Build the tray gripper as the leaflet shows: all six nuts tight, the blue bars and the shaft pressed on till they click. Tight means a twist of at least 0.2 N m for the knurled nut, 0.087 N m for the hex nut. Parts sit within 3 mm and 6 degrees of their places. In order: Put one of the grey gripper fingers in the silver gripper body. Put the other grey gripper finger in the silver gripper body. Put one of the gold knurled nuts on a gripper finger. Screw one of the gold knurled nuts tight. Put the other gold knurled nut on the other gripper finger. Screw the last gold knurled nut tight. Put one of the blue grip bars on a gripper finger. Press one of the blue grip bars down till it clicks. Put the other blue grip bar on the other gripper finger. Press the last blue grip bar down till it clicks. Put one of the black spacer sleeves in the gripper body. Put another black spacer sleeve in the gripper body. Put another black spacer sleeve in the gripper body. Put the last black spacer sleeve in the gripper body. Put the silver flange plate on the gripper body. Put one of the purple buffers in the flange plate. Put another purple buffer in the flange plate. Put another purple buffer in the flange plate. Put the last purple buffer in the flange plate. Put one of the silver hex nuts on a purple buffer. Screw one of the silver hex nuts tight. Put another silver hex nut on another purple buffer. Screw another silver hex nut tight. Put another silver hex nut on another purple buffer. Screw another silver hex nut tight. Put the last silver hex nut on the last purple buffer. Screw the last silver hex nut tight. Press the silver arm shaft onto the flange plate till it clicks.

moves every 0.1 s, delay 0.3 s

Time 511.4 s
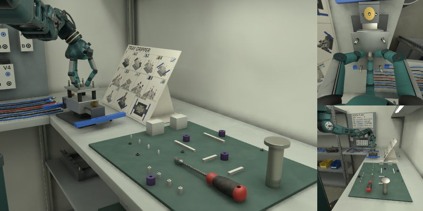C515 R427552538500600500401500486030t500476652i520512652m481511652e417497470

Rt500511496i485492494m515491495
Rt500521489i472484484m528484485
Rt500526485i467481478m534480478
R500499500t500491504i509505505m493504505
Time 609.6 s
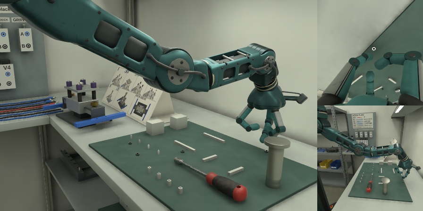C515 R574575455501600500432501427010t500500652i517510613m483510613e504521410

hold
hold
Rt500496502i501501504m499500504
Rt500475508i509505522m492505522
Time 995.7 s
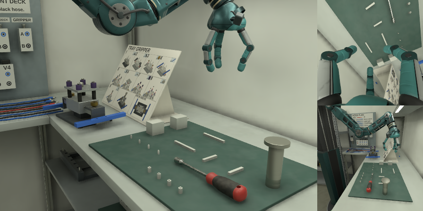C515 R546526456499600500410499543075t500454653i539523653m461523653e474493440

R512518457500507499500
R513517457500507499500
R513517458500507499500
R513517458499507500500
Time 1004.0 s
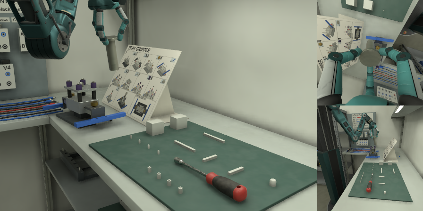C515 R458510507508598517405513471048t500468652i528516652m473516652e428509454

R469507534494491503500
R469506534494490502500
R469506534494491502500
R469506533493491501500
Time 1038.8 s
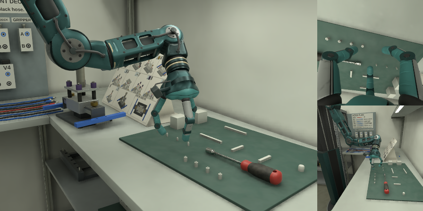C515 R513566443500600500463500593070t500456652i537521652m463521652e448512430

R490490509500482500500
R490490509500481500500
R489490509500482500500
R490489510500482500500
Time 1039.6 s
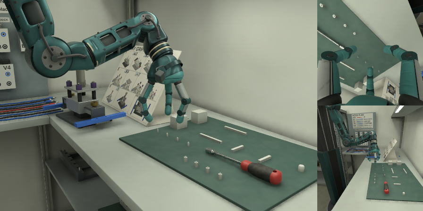C515 R504557451501600499422501562075t500454653i539523652m460523652e437516428

R491490508500484500500
R492493507500487501500
R496496504500492500500
hold
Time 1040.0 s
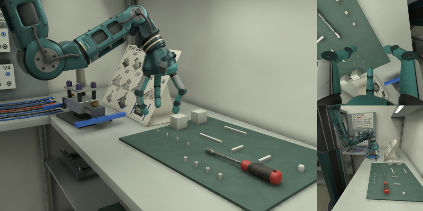C515 R500553455501600500408501540075t500454653i539523652m460523652e433517426

hold
R500500500
hold
hold
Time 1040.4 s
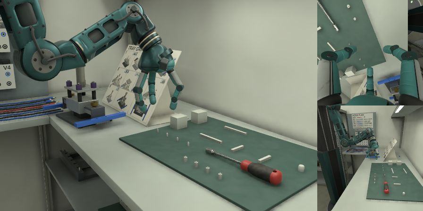C515 R498552456501600500405501530075t500454653i539523652m460523652e431518426

hold
hold
hold
hold
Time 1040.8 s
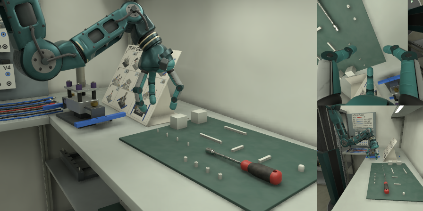C515 R498552456501600500405501531075t500454653i539523652m460523652e431518426

hold
hold
hold
hold
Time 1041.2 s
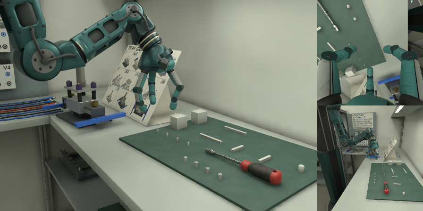C515 R498552456501600500405501531075t500454653i539523652m460523652e431518426

done
